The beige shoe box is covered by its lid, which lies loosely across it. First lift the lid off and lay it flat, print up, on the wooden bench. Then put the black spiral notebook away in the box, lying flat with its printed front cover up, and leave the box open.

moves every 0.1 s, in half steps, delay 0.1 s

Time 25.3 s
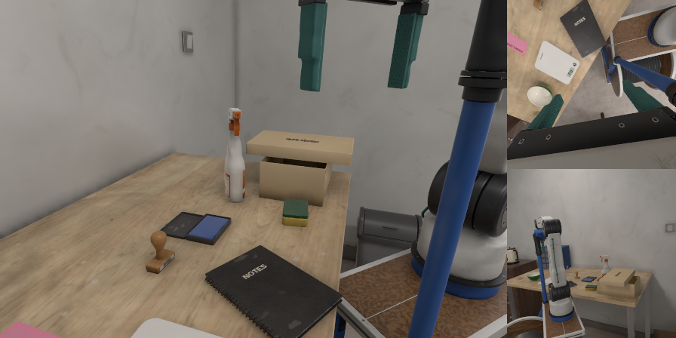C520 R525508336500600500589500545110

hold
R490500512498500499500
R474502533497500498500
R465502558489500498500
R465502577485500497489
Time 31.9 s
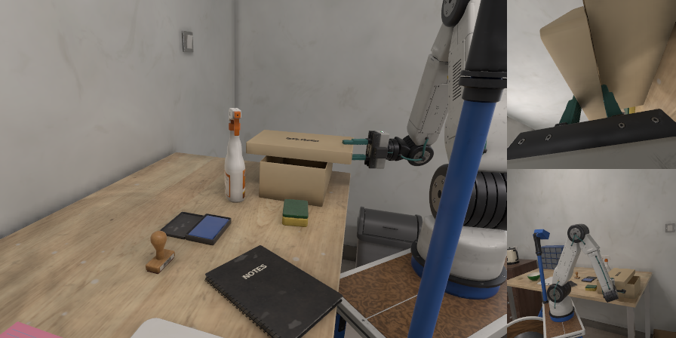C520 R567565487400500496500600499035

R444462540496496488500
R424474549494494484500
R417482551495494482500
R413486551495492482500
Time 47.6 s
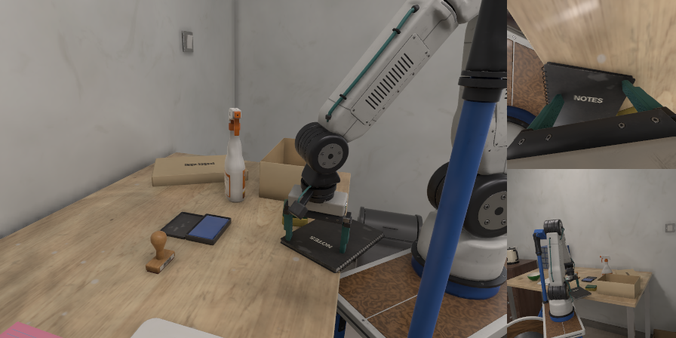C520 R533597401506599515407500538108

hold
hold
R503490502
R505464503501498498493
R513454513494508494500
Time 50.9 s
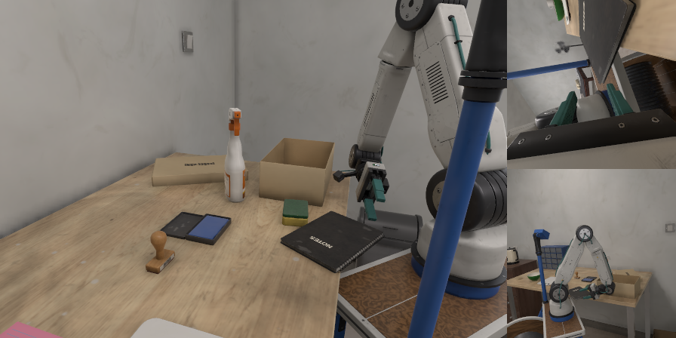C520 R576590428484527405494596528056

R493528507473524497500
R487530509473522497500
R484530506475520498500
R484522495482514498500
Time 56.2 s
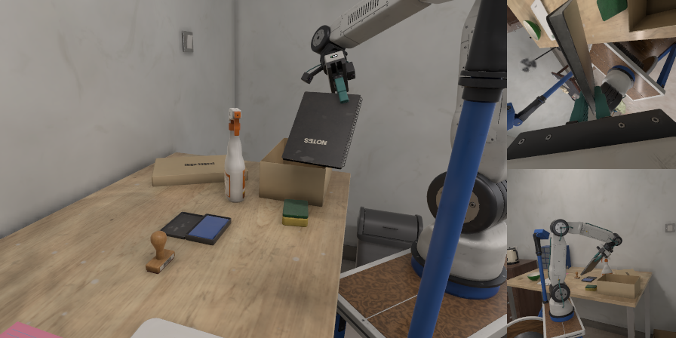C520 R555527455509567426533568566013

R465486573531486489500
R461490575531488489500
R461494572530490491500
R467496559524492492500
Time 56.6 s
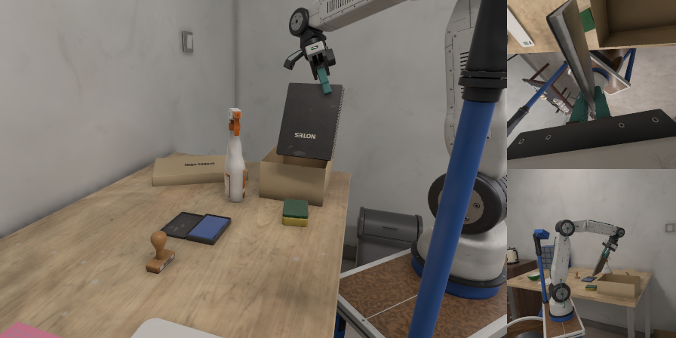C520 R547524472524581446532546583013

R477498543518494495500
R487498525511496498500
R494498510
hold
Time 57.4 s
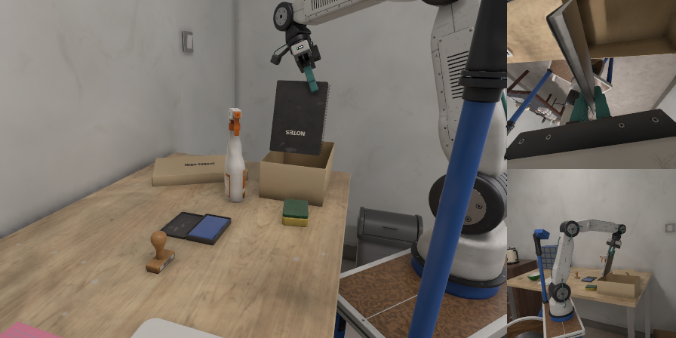C520 R542523482531587460529531590013

R502550508487500506500
R503564514482500505500
R506566513481500507500
R504570512481500507500
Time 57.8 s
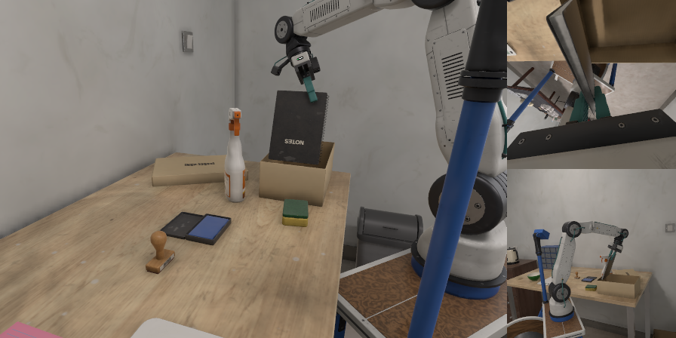C520 R542533484528584453529539587013

R504568512481500507500
R503570514481500507500
R505568515482500505500
R504564512484500506500
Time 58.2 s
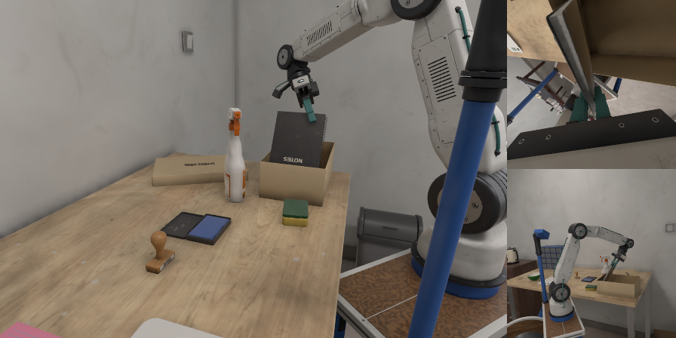C520 R543549486524577442526553581013

R503558509487500506500
R501544503491500503500
R498532496497500501540
R499516497500500500540
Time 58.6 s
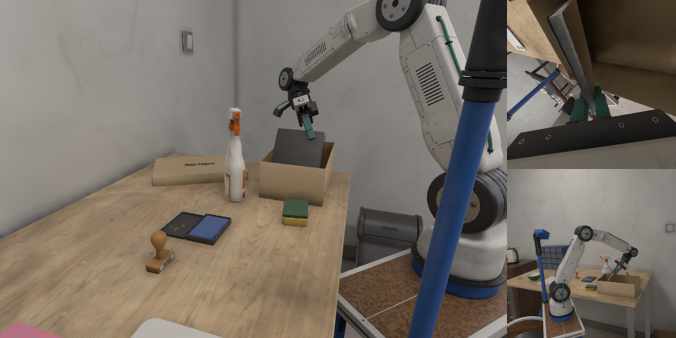C520 R544562488522572434525561575013

R500504500499500502540
R500500500500500500540
R501498498500500500540
R501498498500500500540
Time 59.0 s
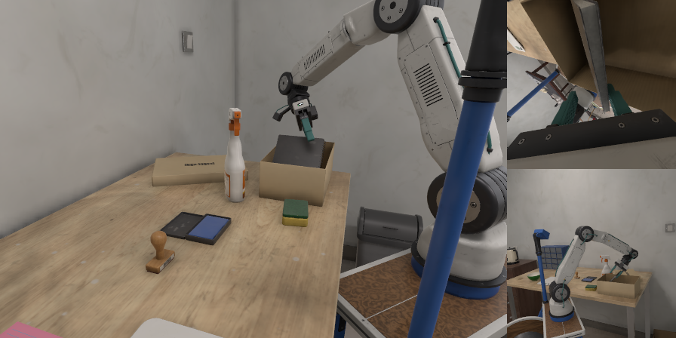C520 R544564488522572434525561575053

R500500500500500500527
hold
R499502502502500501500
R499516509506506509500
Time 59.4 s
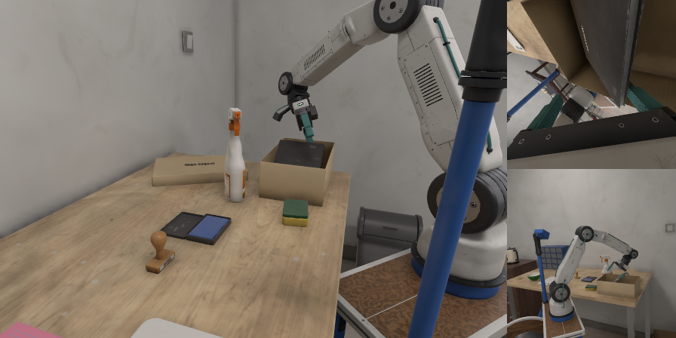C520 R544564488522572434525562575110

R498534518512512515500
R498548525516516520500
R497554527518518521500
R499556523518518521500
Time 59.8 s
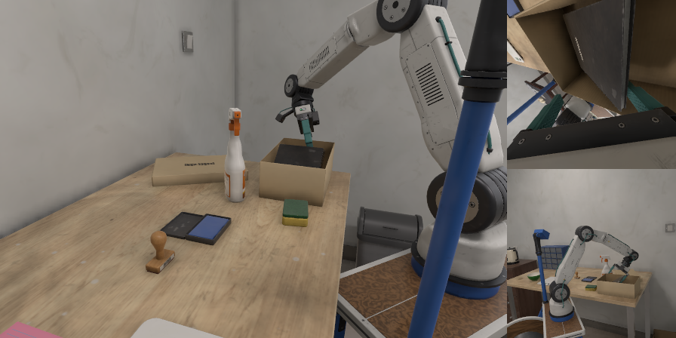C520 R543571492509578438525558578110

R498554518516516520500
R500550512514512516500
R501546510512510510500
R501542510512506508500
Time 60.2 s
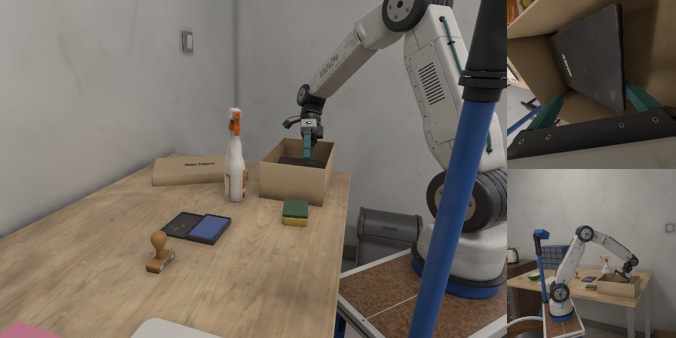C520 R543583496491585447526553581110

R502538508510504506500
R504522512
R505508518502502501500
R506500520
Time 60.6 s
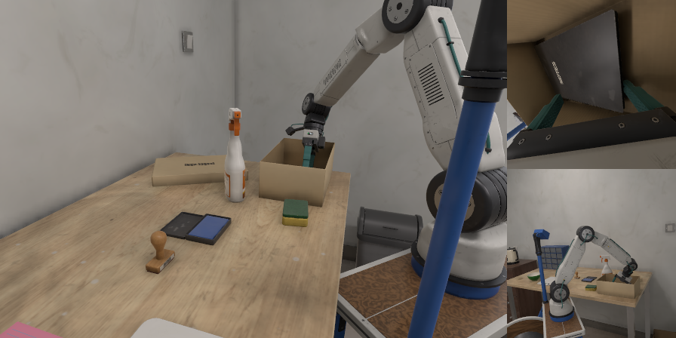C520 R543591498485587453527549583110

R507498519
R504500512
hold
hold
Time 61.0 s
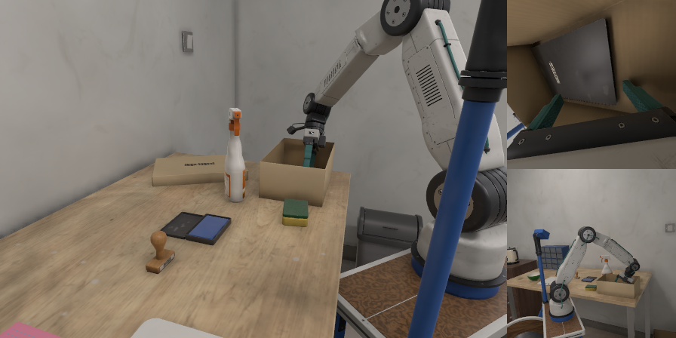C520 R545591502485587454527549583110

R501472506
R502440511
R505418515
R506410516
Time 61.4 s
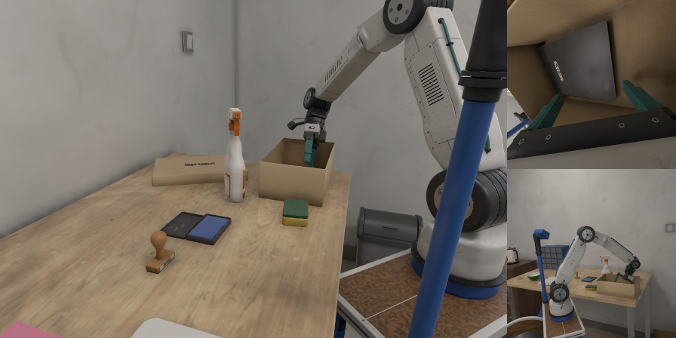C520 R545584503485587454527549583110

R507406519
R507406519
R505406518
R505408518
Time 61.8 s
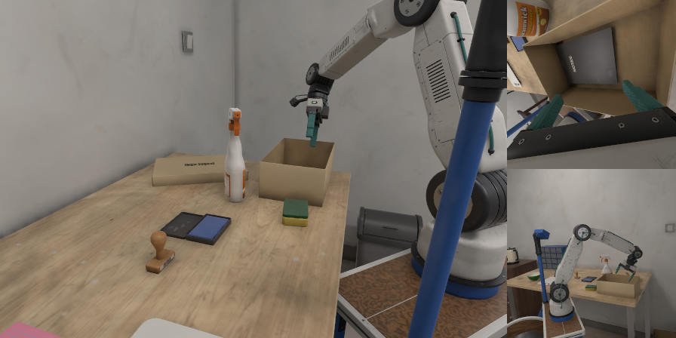C520 R546564507485587454527549583110

R505424515500500500500
R504442512
R501468506
hold
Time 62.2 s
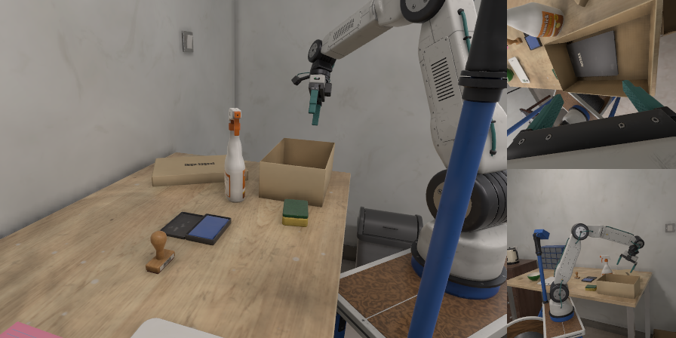C520 R547547510485588454527548583110

hold
hold
hold
hold
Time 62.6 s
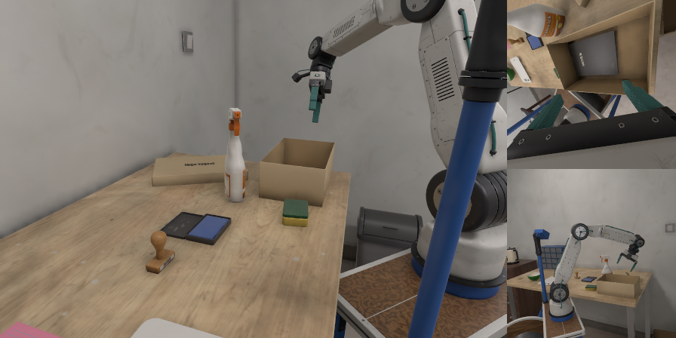C520 R547546511485588454527548583110

hold
hold
hold
hold
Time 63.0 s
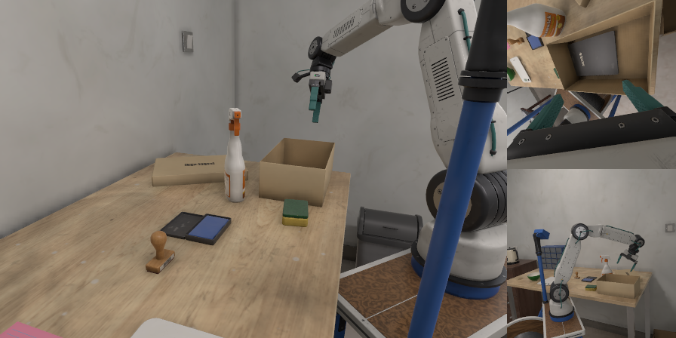C520 R547546511485587454527548583110

done
